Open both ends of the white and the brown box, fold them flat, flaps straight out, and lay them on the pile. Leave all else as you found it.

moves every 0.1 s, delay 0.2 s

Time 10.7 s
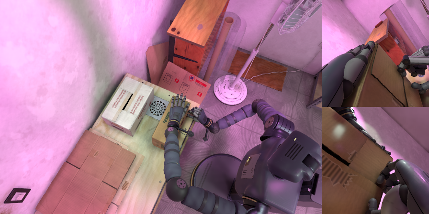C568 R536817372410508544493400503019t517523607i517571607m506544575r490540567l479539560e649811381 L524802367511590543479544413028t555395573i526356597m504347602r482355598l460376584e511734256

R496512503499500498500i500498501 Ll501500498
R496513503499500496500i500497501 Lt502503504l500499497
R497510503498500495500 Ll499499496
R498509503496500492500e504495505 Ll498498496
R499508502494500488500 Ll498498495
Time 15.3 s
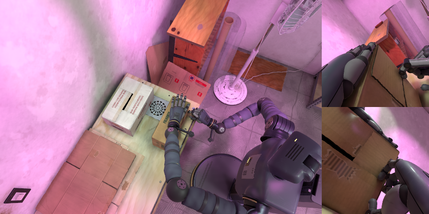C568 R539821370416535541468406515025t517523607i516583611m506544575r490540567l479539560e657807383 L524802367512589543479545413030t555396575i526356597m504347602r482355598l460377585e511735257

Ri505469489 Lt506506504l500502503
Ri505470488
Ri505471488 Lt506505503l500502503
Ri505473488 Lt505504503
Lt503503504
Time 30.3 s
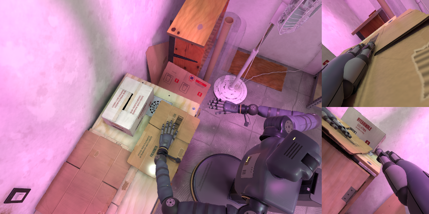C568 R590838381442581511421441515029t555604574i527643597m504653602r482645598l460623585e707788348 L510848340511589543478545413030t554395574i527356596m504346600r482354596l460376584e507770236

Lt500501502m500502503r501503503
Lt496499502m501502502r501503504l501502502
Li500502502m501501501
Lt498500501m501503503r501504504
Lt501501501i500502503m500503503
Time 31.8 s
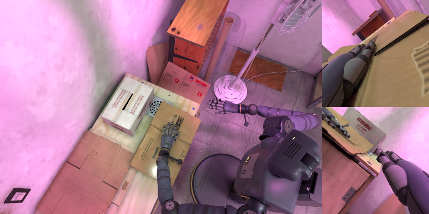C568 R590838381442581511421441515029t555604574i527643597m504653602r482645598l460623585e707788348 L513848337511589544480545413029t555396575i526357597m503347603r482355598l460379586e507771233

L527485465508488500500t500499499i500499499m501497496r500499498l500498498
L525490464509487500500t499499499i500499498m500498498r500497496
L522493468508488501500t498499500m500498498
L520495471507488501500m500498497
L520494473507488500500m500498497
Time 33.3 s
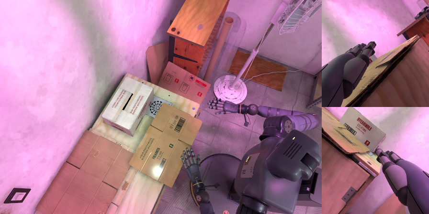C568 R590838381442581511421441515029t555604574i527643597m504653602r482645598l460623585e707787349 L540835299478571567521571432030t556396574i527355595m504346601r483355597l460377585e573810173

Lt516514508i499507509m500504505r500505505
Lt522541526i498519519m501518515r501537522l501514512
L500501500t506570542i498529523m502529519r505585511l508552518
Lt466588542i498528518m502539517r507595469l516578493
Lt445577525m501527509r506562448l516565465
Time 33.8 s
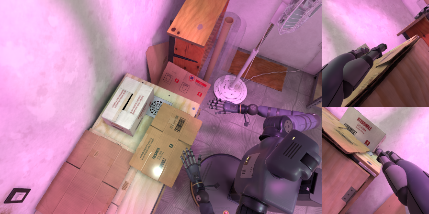C568 R590838381442581511421441515029t555604574i527643597m504653602r482645598l460623585e707787348 L540835299478571567521570432041t575420590i526369610m505358613r483378614l461386593e573810173

Lt455548507i499510504m500517503r503520458l516528458
Lt473523497i500503501r501502485l506504477
Lt488509498r500500496l500501494
Ll501500498
Lt497502499l501500499
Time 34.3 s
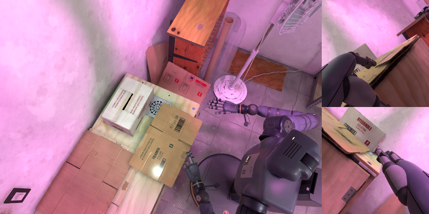C568 R590838381442581511421441515029t555604574i527643597m504653602r482645598l460623585e707787349 L540835299479571567521570432096t520510624i524397625m506393625r490460567l478461561e573810173

Lt499500500e493497499
Lt499500500l500500499
Le491496498
hold
Le490496498
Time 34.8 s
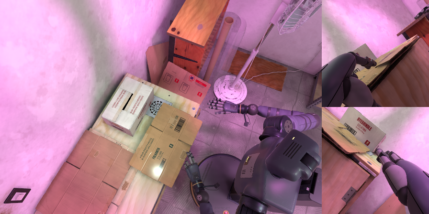C568 R590838381442581511421441515029t555604574i527643597m504653602r482645598l460623585e707787348 L540835299479571567521571432096t515512623i524397625m506394625r490459566l479461560e571809173

Le487494498
Le486494498
Le486493499
Le483492499
Le480490500
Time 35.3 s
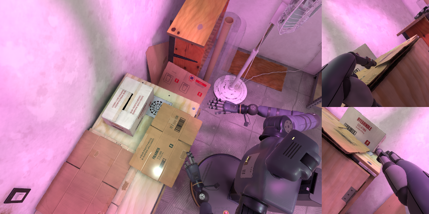C568 R590838381442581511421441515029t555604574i527643597m504653602r482645598l460623585e707788349 L540835299478571567521571432096t515512623i524397625m506394625r490459566l479461560e565807172

Le477489501
Le476488502
Le475487503
Lt500497501i500502500m500504500e477488504
L504499502503493503500t500489501i500510500m500513500e493501506
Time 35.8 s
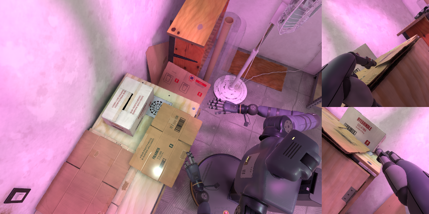C568 R590838381442581511421441515029t555604574i527643597m504653602r482645598l460623585e707788348 L540835299478571567521571432096t515512623i524397625m506394625r490459566l479461560e554801172

L508498503506486506500t500489501i500509500m500513500e513518508
L511497504507483507500t500487500i500507499m500513500
L510497505506482508500t500489500i500508499m500512500
L509498505506482508500t500488500i500510500m500512500
L509498505507482508500t500487500i500511500m500512500
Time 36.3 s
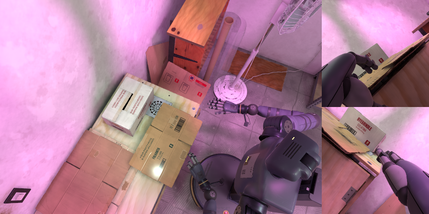C568 R590838381442581511421441515029t555604574i527643597m504653602r482645598l460623585e708788349 L543834301459562567527578444074t515498624i523408626m506410625r490459566l479461560e554805176

L509498505507482508500t500489500i500511500m500512500
L510498506507482508500t500490500i500511500m500505500
L510499506506482508500t500497500i500505500m500505500
L509498506506482508500t500498500i500504500
L507499506506482508500t500501500i500501500m501500500
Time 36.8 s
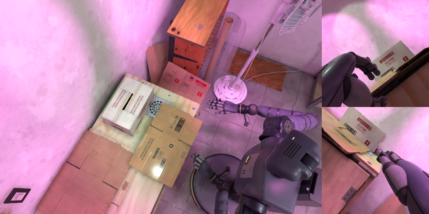C568 R590838381442581511421441515029t555604574i527643597m504653602r482645598l460623585e708787349 L547832303430546554530588464040t515481624i523426626m506425625r490459566l479461560e572820187

L505500506506483508500t501493499i500505499m500502499r500500499l500500499
L500502507506485507500t500498500i500501500m500501500r500501500l501500500
L497504507506486506500t500493499i500504499m500503499r500500499
L494506506505487506500t500501500i500499500m500500501r500500501l500500501e502507532
L492507506504488505500t500501500e498505531
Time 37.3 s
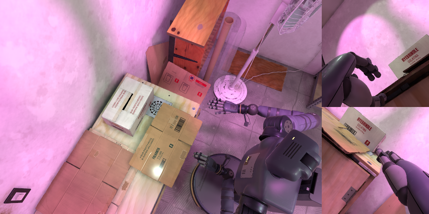C568 R590838381442581511421441515029t555604574i527643597m504653602r482645598l460623585e708787349 L549832306410529533525595484033t515477624i523430625m506428625r490460566l479461559e586829204

L491508506504488505500
L492507506504488505500
L496504504503493503500r500500499
hold
hold
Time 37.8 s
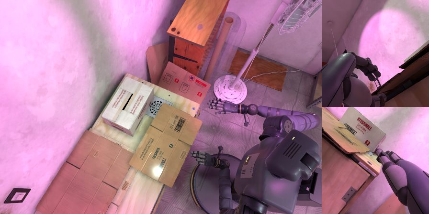C568 R590838381442581511421441515029t555604574i527643597m504653602r482645598l460623585e707787349 L544835308402517514517598497034t515478624i523429625m506428625r490460567l478461560e587831221

hold
hold
L490500504t500499500m500502499l500500499
L481500508500499500500t501490498i500504499m500505498r500500499l500500498
L479500509t500497500i500501500m500502500r499500500l501500500
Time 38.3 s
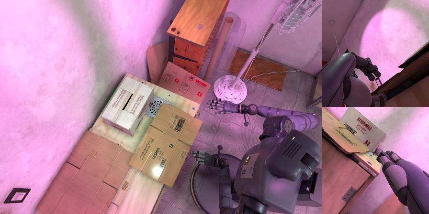C568 R590838381442581511421441515029t555604574i527643597m504653602r482645598l460623585e707788348 L544835308402517514517598498034t515478624i523429625m506428625r490460566l478461560e588831223

L481500508t500491498i500504499m500504499r500500498l501500498
L483500507t499500501i500502501m500503501r500500501l500500501
L486501507t500499501i500503501m500504501
L491501504t500500502i500502501m500503501l500500501
Lt500499500m500501500
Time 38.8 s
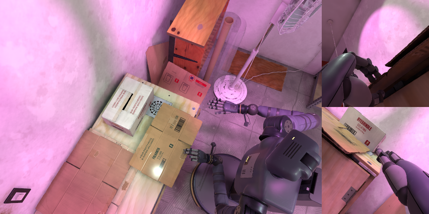C568 R590838381442581511421441515029t555604574i527643597m504653602r482645598l460623585e707788348 L533835313402517513517598498022t515470623i523433625m506434625r490460565l479461559e583831227

L500500500t501488497i499507498m500506498r500500498l501500498
Lt500497499i500502499m500502499r500500499l501500500
Lt500492498i500504499m500504499r500500498l500500499
Lt499501502i501502501m500503501r500500501l500500501
Li501502501
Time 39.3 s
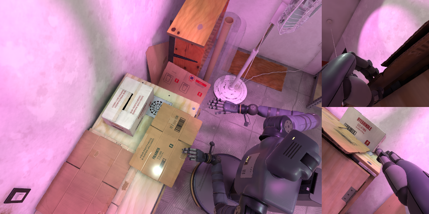C568 R590838381442581511421441515029t555604574i527643597m504653602r482645598l460623585e707788348 L532835314402517513517598498011t516464623i523438624m506439624r490460565l479461559e581831228

Lt500501502i500503501m500498501
Lt500496500i500505500
Lt500494500i500506500
Lt500494500i500500499
Lt501495498i499505498m500503499
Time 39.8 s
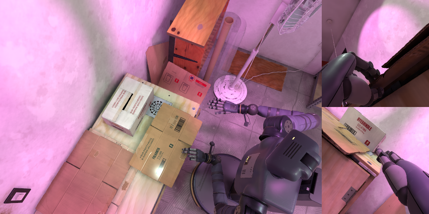C568 R590838381442581511421441515029t555604574i527643597m504653602r482645598l460623585e707788348 L532835314402517513517598498008t515463625i524441626m506438626r490460566l479461559e581831228

Lt502486494i498509497m500508497r500499498l500500498
Lt502478490i497515495m499512495r500500497l501500497
Lt502478489i497515494m499510495
L500498500t502478490i497516494r500500497l501499497
L500487500502500504500m500508496r500500497
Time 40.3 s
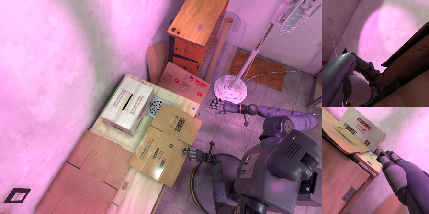C568 R590838381442581511421441515029t555604574i527643597m504653602r482645598l460623585e707788348 L532835314402517513517599498001t515458624i524443626m506443624r490460564l479461557e581831228

L500474500504500509500m500507497l500500498
L500463500506500512500i496514494r500500497l500500498
L500457500506500513500
L500454500507500513500m500509496r500499497l500499498
L500452500507500513500t504479491m499511495l500499498
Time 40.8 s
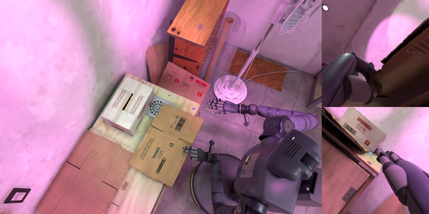C568 R590838381442581511421441515029t555604574i527643597m504653602r482645598l460623585e707788348 L532822314401503513504600505000t514458623i525445625m506442624r490460560l479460554e578831229

L500451500507500513500
L500455500506500512500t505481492i497512495m499514493r499499499l500499499
L500473499504500508500
L500491499t508481491m499516491r500499499l500499499
hold
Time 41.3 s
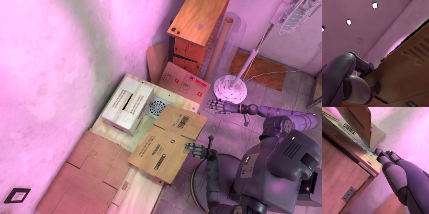C568 R590838381442581511421441515029t555604574i527643597m504653602r482645598l460623585e707788348 L532797314403480512482597516000t512457623i524446625m506439626r490459557l478459551e570830230

hold
hold
L490490481
L481481462500499501500t509480492r499499499
L478478453
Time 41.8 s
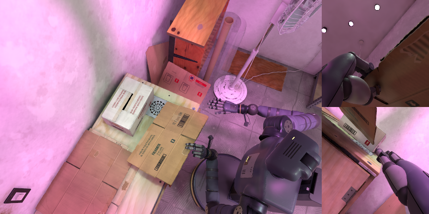C568 R590838381442581511421441515029t555604574i527643597m504653602r482645598l460623585e707788348 L532796313403479512481597516000t512457622i524446625m505440626r490458556l478458551e569830231

L478479454501499501500
L478479455
L478480455
L478484454500499500500
L477488453501498500500
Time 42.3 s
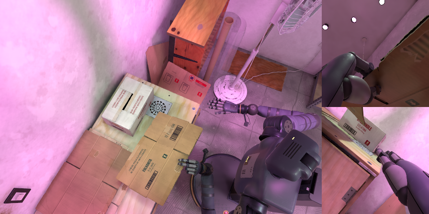C568 R590838381442581511421441515029t555604574i527643597m504653602r482645598l460623585e707788348 L519784288403478511480597516000t512457623i524446625m505440626r490457556l478458551e562825208

L477492452
L477495453t510480492m500516491
L476498453
L475500454
L471500460
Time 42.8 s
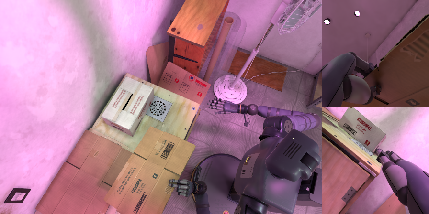C568 R590838381442581511421441515029t555604574i527643597m504653602r482645598l460623585e707788348 L507779262403479510481597516000t513457623i524446625m505440626r490457556l478458551e556812183

L467500470
L461501483
L455501493
L450501502
L448501509t510481491i496512494m500517490
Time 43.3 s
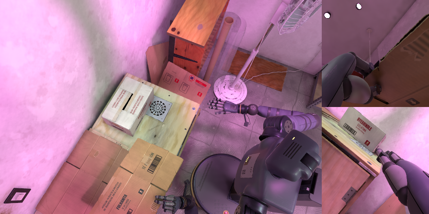C568 R590838381442581511421441515029t555604574i527643597m504653602r482645598l460623585e707788348 L489779246403478510480597516000t513457623i524445625m505440626r490457556l478458551e552796169

L447500513e479509525
L447500513
L446501513
L446501513
L447500513
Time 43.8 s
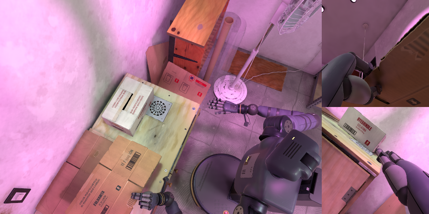C568 R590838381442581511421441515029t555604574i527643597m504653602r482645598l460623585e707787348 L460779250403478509480597517000t515457623i522445625m509441625r490457556l478458551e542800180

L447500514
L447501514t509481492i499512495
L447501514
L447501514
L450502513499500499500
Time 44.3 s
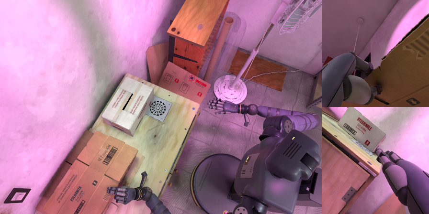C568 R590838381442581511421441515029t555604574i527643597m504653602r482645598l460623585e707787348 L430779257403478509480597517000t515458623i523445625m509441625r490457556l478458551e530801199

L470512510496500494500m496517489
L491523505494500488500
L502529500493500485500
L504528499493500485500
L505529499493500485500i497513495m498515491
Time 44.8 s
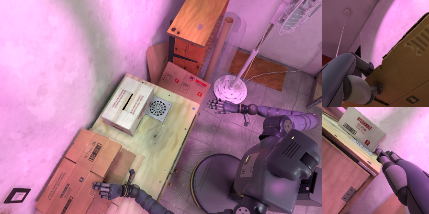C568 R590838382442581511421441515029t555604574i527643597m504653602r482645598l460623585e707788348 L414787261401491510492599510000t516458623i524444625m507442624r490457556l478458551e521798214

L506529499493501485500
L508528497493501486500
L509528495493500486500
L509529495493500486500m500513493
L508528497493500486500t505484494i498509496m500509495e507501486
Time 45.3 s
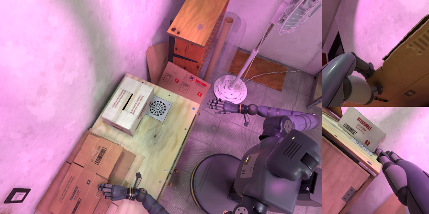C568 R590838381442581511421441515029t555604574i527643597m504653602r482645598l460623585e707788348 L417803259403520510520598497000t517459624i523445625m506444623r490457556l478458551e528801203

L506525497494500487500t501494498i500503499m499502499
L505523498495500489500t499500499i500499500m499498500
L504522498495500491500t499501499i500497500m500496501
L504520498496500492500t500498499i500499500m500498501
L509511495498500495500t500499500i500499500m500498501
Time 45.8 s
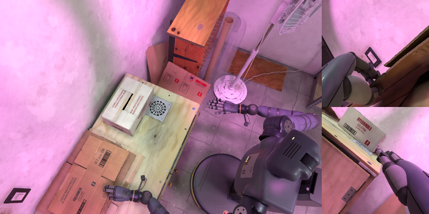C568 R590838381442581511421441515029t555604574i527643597m504653602r482645598l460623585e707788349 L421819257410544506543589486003t517462624i524444625m506445622r490457556l478458551e531802197

L516504492499500498500t500505500i500494500m500494501r500500501l500500501
L520500490t499512500i500489500m500490501r500501504l500502504
L520498490t498513500m500493502r501503505l500501503
L520495490t498511499i500495500m500496501r500502506l501501504
L522490489t498509499i500498500m500497501r500500504e508490477
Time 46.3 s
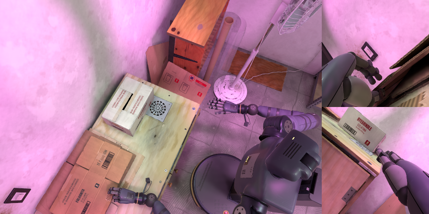C568 R590838381442581511421441515029t555604574i527643597m504653602r482645598l460623585e707788349 L428823254413549505548586483020t516470624i524434625m506435624r490458558l478459553e535803191

L525481488t499508500i500494500m500492500r500500504l501502504
L525477488t500503501r500500502
L516484493r500500502l500501503
Lr500500502
L499500500
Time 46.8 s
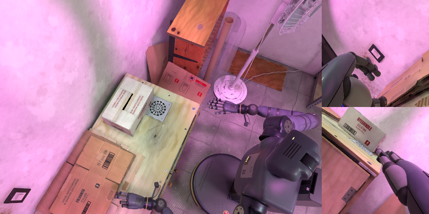C568 R590838381442581511421441515029t555604574i527643597m504653602r482645598l460623585e707788349 L441815248413549505548586483041t514482624i524426625m506427625r490460564l479461558e541797178

hold
hold
hold
hold
L500500499
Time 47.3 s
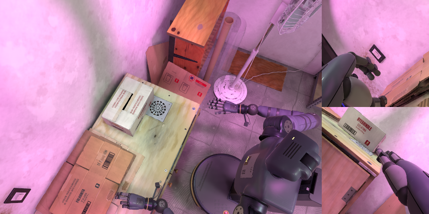C568 R590838381442581511421441515029t555604574i527643597m504653602r482645598l460623585e707788349 L441814248413549505548586483040t515481625i524426625m506426625r490460566l478461559e541796176

hold
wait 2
Lt505498500i500496500m500499500
Lt530483498i501481499m501487503r500501505l501500501
Lt549462485i502459492m500462501r498491534l500501513
Lt547443468i503443478m499440490r494449553l492479540
